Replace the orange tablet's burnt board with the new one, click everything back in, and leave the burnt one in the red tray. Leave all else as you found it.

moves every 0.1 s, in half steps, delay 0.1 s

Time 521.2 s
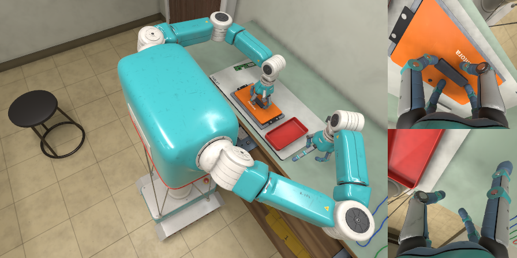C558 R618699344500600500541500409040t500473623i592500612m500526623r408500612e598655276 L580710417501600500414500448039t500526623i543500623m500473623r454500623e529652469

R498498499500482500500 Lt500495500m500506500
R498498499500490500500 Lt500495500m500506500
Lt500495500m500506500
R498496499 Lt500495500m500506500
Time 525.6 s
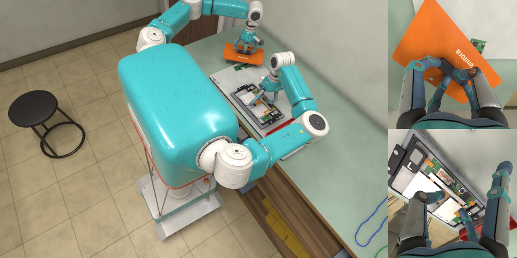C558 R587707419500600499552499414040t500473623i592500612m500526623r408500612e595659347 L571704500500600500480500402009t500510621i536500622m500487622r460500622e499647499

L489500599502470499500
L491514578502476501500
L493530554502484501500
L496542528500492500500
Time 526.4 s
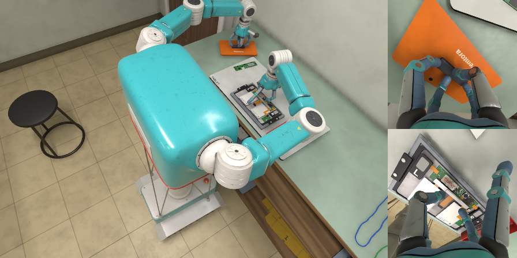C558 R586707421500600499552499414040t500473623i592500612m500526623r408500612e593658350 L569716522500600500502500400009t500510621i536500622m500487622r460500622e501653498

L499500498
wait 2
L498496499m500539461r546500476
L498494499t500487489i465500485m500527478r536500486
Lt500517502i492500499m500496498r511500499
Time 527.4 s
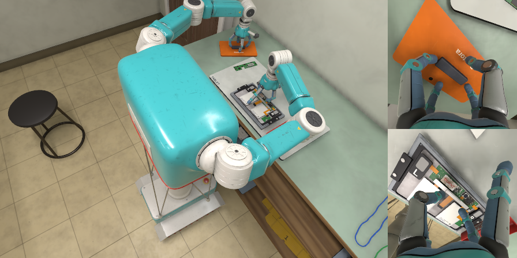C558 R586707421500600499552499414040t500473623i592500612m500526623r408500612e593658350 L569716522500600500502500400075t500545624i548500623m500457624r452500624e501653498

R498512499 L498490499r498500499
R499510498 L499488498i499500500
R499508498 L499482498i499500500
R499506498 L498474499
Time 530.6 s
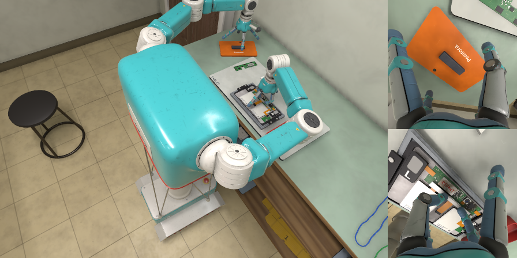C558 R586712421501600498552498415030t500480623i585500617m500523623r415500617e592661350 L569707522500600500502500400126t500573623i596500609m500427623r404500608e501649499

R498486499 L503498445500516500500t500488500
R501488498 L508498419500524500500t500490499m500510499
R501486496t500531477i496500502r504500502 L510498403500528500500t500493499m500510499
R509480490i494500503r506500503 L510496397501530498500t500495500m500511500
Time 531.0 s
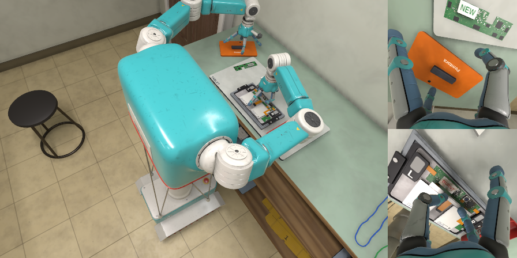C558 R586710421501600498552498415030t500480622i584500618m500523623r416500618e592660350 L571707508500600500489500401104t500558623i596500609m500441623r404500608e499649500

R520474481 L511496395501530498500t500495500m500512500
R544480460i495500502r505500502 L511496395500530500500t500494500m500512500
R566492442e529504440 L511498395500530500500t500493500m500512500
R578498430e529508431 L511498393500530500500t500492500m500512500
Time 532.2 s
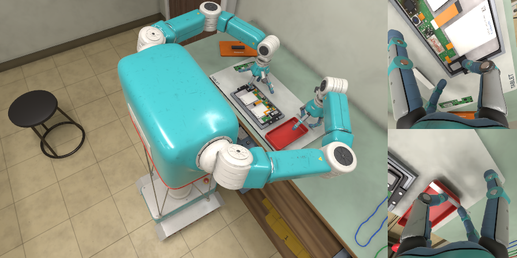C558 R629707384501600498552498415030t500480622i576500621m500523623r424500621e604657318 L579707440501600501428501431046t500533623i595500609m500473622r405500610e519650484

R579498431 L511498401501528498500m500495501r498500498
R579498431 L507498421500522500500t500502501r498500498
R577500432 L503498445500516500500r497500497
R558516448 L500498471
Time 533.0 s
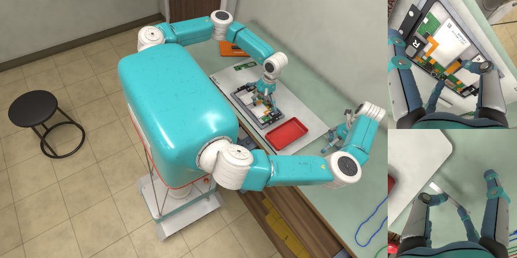C558 R655715362500600498552499415030t500480622i576500621m500523623r424500621e605657310 L581707418501600501415502448049t500531623i597500608m500469623r407500612e530650469

R498520499
hold
R498500499
hold
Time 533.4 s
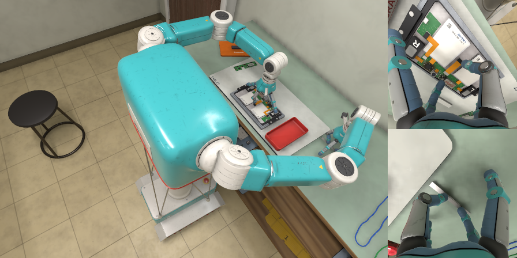C558 R655719362501600498552498415030t500480622i576500621m500523623r424500621e604660311 L581707418501600501415502448049t500531623i597500608m500469623r408500612e530650469

hold
R498498499502500501500t500529480i501500500m500457466r499500500
R498496499t500516490i508500496m500471483r492500496 L500498500
Rt500500499i515500491m500494497r485500491 L500502500500502500500
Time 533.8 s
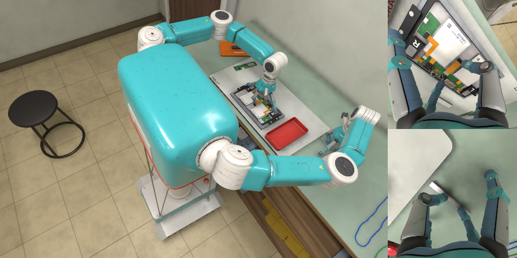C558 R655719362501600499552498415030t500480622i577500621m500523623r423500621e604660311 L581707418501600501415502447049t500531623i597500608m500469623r408500612e530650469

R498494499t500494501i514500491m500503500r486500491 L498508499
Rt500493501i511500492m500504500r489500492 L498512501
R498492499t500494501i507500495r493500495 L498510501
R498490499t500498500i505500496r495500496 L498508499
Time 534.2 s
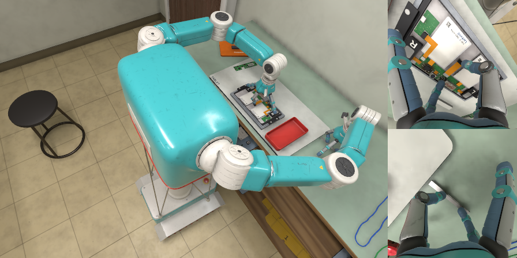C558 R654719362501600499552499415038t500474623i592500612m500525623r408500612e605659310 L581709419501600501414502448049t500531623i597500608m500469623r408500612e530651469

R500484500m500501500 L498508499
R500470500t500501500 L498506499
R498456499i502500498r498500498 L498504499
R498452499i502500498 L498504499
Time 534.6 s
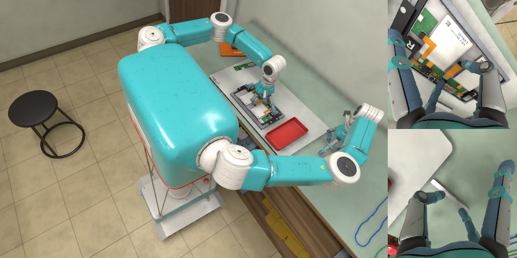C558 R655715362501600499552499415040t500473623i594500611m500527623r406500611e605658310 L581711419501600501414502448049t500531623i597500608m500469623r408500612e529653469

R499458498 L498504499t500496500m500504500
R498474499 L498502499
R498488499r497500497 L498500499t500495500m500505500
Ri502500498 L498500499t500495500m500505500
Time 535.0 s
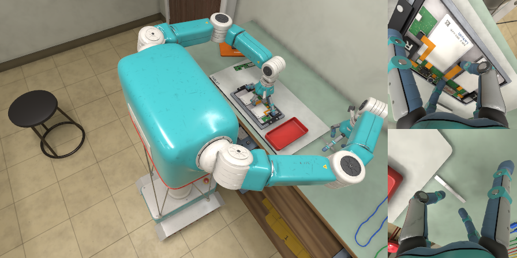C558 R654708362501600499552499415040t500474623i593500611m500527623r406500610e605654309 L581713419501600501414502448042t500528623i597500608m500472623r408500612e529653469

Lm500505500
L498500499t500497499i499500501m500505499
Ri502500498 Lt500492497i496500504m500514495r498500499
Lt500486494i495500504m500522490r501500501
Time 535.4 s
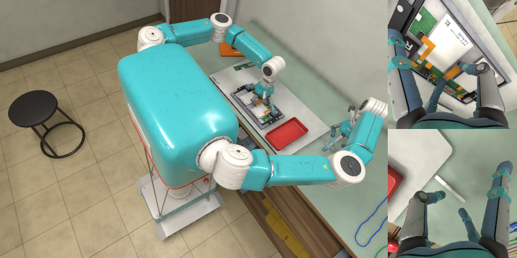C558 R654708362501600499552499415040t500474623i592500612m500527623r406500610e605654309 L581712419502600501414502448038t500525623i596500608m500474624r408500612e529653469

Ri502500498 Lt500484493i495500504m500524488r504500503
Ri502500498 Li495500504r506500504
Li495500504r506500504
Lt500481491i495500504m500529485r506500504
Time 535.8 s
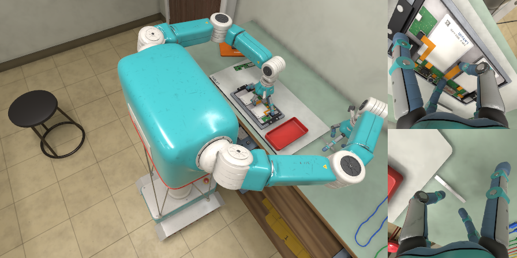C558 R654708362501600499552499415040t500474623i590500613m500527623r406500610e605654309 L581713419502600501414502448038t500525623i590500613m500474623r412500615e529653469

Lt500471482i494500504m500541471r506500504
R496498501t500495500i504500497m500504500 L498498499t500467478m500545464r506500503
R480498511500508500500m500505500 L498496499t500467477m500545463r504500502
R463496523500516500500 L498494499i497500502r504500502
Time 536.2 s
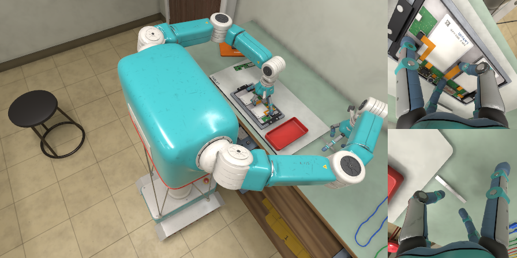C558 R654708363501600499551499414044t500471623i591500613m500528623r406500610e605654309 L581713419501600501414502448038t500525623i584500618m500474623r419500619e529653469

R445496534499524498500i503500497e499514498 L498490499i496500502r504500502
R432496541499532498500i503500497 L498488499
R426496544501534498500i503500497 L498484499
R425496546501534498500 L496486501t500467478i498500501r502500501
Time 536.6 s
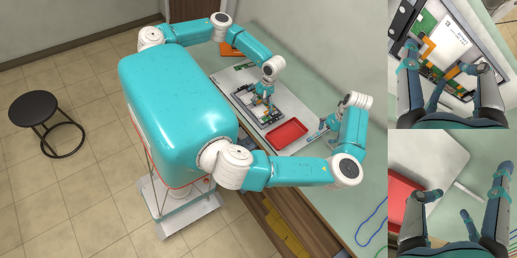C558 R642708371502600498533498406050t500469623i593500612m500531623r406500610e605656309 L581711419501600501414502448038t500525622i580500620m500473624r423500621e529653469

R427498546500534500500 L489480509i497500501
R427498546500534500500 L478474525
R425496546499534498500 L459480549
R425496546499534498500 L441490571i498500501
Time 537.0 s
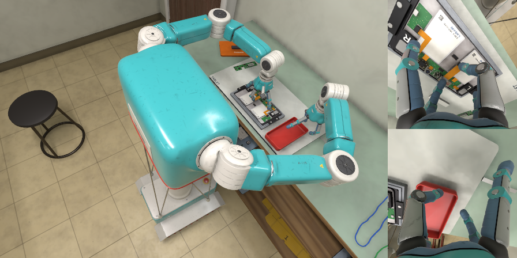C558 R626708381503600498508497400050t500469623i593500611m500532623r406500610e605658312 L578707423502600501414502448038t500525622i577500621m500473624r424500622e528651473

R424498547501534498500 L431496583499500502500
R427498546501534498500 L428498586
R427498544501532498500 L429498584
R426498544501532498500 L429498584
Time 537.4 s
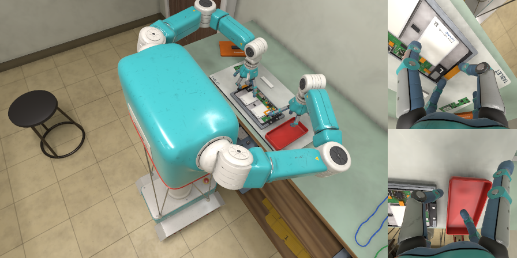C558 R610708391504600497483497402050t500469623i593500611m500532623r406500610e603661320 L563707441501600501414501448038t500524622i575500622m500473624r424500622e513649489

R426496544501534498500 L428498586
R432496543501532498500e489492549 L431498585
R445496534501526498500e491488539 L435504577
R461498522500518500500 L444514565
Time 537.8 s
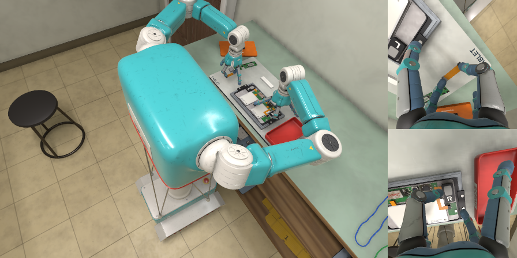C558 R595708401505600496460498408050t500469623i593500611m500532623r406500610e601661331 L548707459501600501414501448038t500524622i575500622m500473624r424500622e493647502

R481500509500508500500 L466532538
R495498503 L487544515
L497538503
L498522499
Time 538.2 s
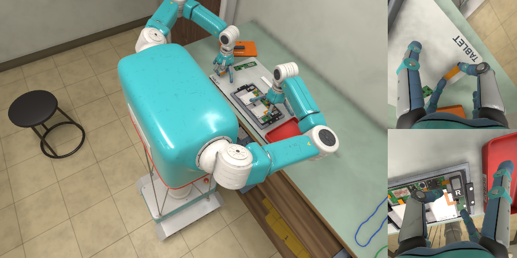C558 R591708403505600495455498411050t500469623i593500611m500532623r406500610e600661335 L542715467501600501414501448038t500524622i575500622m500473624r424500622e482649506

L499508498
hold
hold
hold
Lt500470481i502500499m500543467r498500499
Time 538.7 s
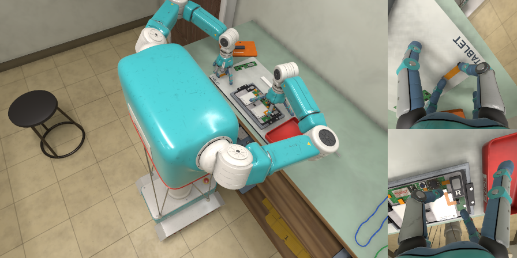C558 R591708403505600496455498411050t500469623i593500611m500532623r406500610e600661335 L542717467501600501414501448038t500524622i575500622m500473624r424500622e482651506

Lt500483491i510500495m500528484r490500495
Lt500500499i515500492m500505497r485500491
Lt500506501i514500491m500496500r486500491
Lt500507501i510500493m500494500r490500493
Li507500494r492500494
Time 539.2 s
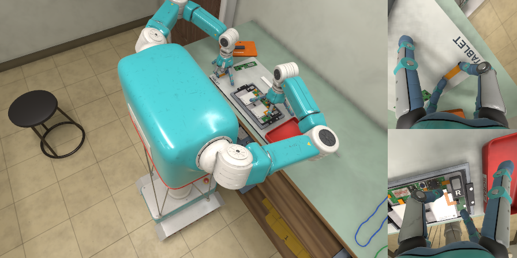C558 R591708403505600496455498411050t500469623i593500611m500532623r406500610e600661335 L542717467501600501414501448039t500527622i588500615m500474622r411500615e482651506

Li505500495m500497500
Lt500501500
R498498499 Lt500499500r498500498
R498502499 L498496499
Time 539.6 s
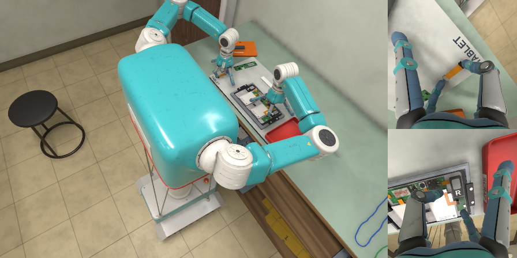C558 R591708403505600496455498411050t500469623i593500611m500532623r406500610e600661335 L542717467501600501414501448050t500532623i593500612m500469623r405500610e482651506

R499506498 L498494499r498500498
R499508498
R499508498 L498492499
R498506499 L498488499
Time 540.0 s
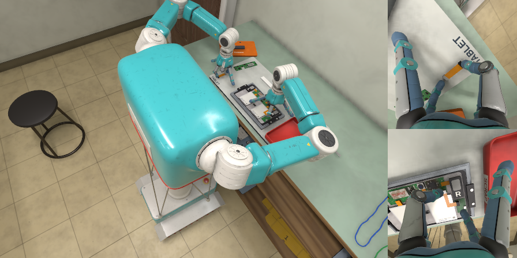C558 R591710403505600496455498411050t500469623i593500611m500532623r406500610e600662334 L542717467501600501414501448049t500531623i592500612m500469623r406500610e482650506

R498504499 L500480500
R498504499 L501468498
R498504499 L499460498
R500502500 L498462499
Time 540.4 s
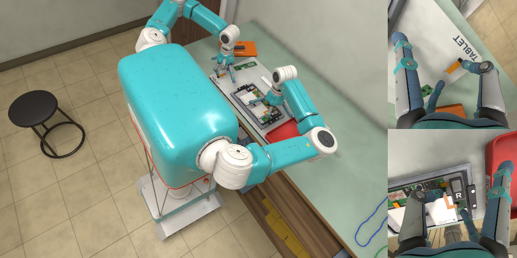C558 R591712403505600495455498411050t500469623i593500611m500532623r406500610e600663334 L542712467501600501414501448049t500531623i592500612m500469623r406500610e482648506

R500502500t500505500m500495500r498500498 L498472499
R498502499
R498500499500502500500t500505500m500495500 L498494499
R498500499t500505500m500495500
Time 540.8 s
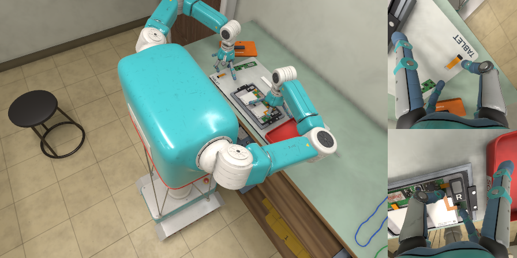C558 R591713403505600496455498411042t500473623i593500611m500528623r406500611e599663334 L542707467501600501414501448049t500531623i592500612m500469623r406500610e482646506

R499500498500500500500t500502499m500496499
Rt500508497i501500499m500487495r500500499
Rt500514494i499500501m500479491r502500502
R498500499t500516493i496500503m500476489r504500503
Ri495500504r505500504
Ri495500504r505500503
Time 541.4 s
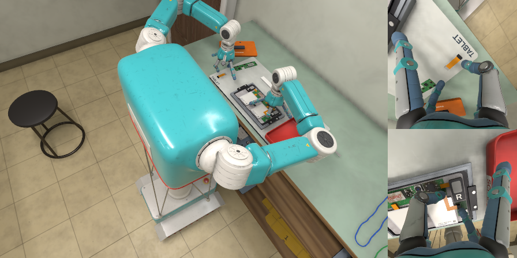C558 R591713403505600496455498411039t500474623i590500614m500526623r410500614e599663334 L542707467501600501414501448049t500531623i592500612m500469623r406500610e482645507

Ri495500503r505500503
Rt500525487i498500501m500465479
R498498499t500533478i499500501m500456465r505500503
R498496499t500534478i496500502m500455464r506500503
R498494499
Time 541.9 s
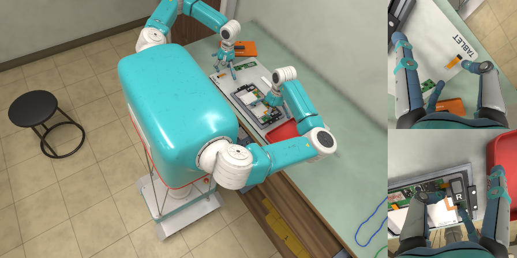C558 R591713403505600495455498411039t500474623i586500617m500526623r416500618e599663334 L542707467501600501414501448049t500531623i592500612m500469623r406500610e482646507

R498492499t500534477i497500502r505500502
R498488499i496500502r504500502
R498486499 L509498490t500499500m500501500r498500498
R499486498i498500501m500455463r502500501 L525498476t500490497i503500498m500514496r499500499
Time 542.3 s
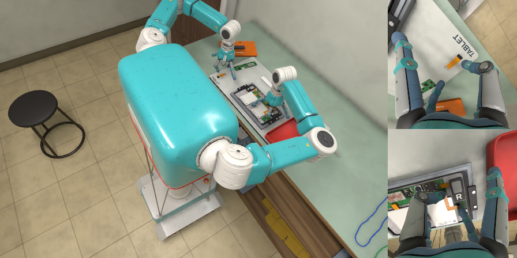C558 R591712403505600495455498411039t500475623i581500620m500527623r422500621e599663334 L542707467501600501414501448049t500531623i592500612m500469623r406500610e482646507

R503484490500498500500t500533478i498500501 L546498461t500497500i504500497m500503500r498500498
R508476479500496500500 L564496449t500492497i503500497m500512496r499500499
R518476457500490500500 L570496441t500482492i499500501m500525488r501500501
R531486428500482500500 L573496437t500502502i502500498m500497502r497500497
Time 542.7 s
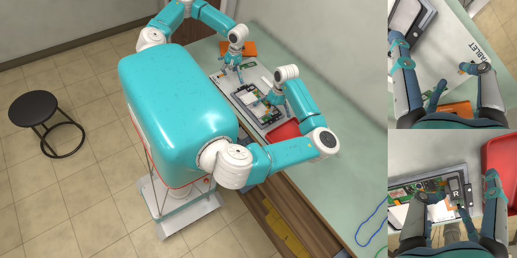C558 R592708401505600496456498410039t500475622i578500621m500527623r424500622e601661332 L551707459501600501414501448035t500525622i595500610m500476621r406500611e494648502

R539496405500478500500 L573498437r497500497
R543498398502478501500 L573498439499500498500
R542496400500476500500 L562498449t500504501i503500497r497500497
R542496400500476500500 L546498461501500498500
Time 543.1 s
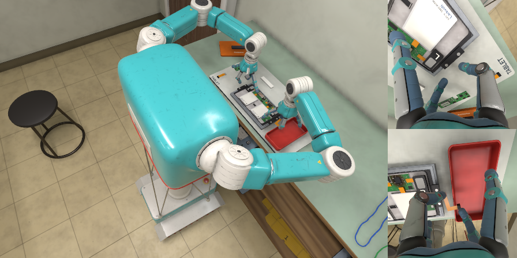C558 R600707382506600497470499405039t500475622i577500621m500527623r424500622e604659313 L568707446501600500415501448036t500526623i594500611m500476623r407500611e511650491

R542498400500476500500 L527496476
R542498400500478500500 L509496490i502500498
R541498399500478500500
R542496400500476500500
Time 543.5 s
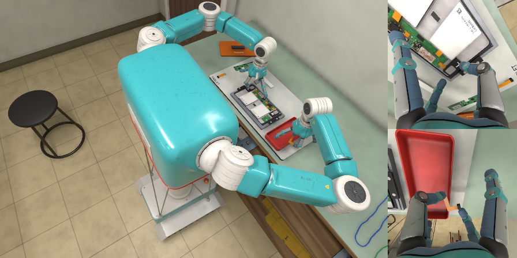C558 R610707360506600498488499401039t500475622i577500621m500527623r424500622e603656289 L575707440501600501415501448039t500527623i594500611m500474623r407500611e518651485

R537506411500478500500
R529524431500484500500 Li502500498
R518540457498490499500
R507548481
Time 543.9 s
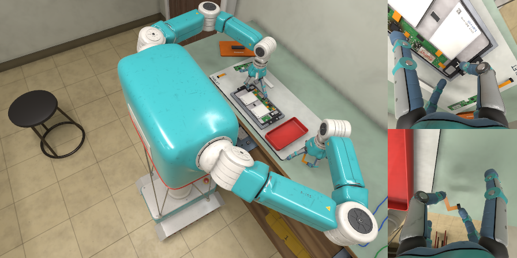C558 R618709341506600500503499400039t500475622i577500621m500527623r424500622e597652272 L575707440501600500415501448039t500527623i593500611m500474623r407500611e518651485

R501544496500498500500 Li502500498
R498530499
R498514499
Li502500498
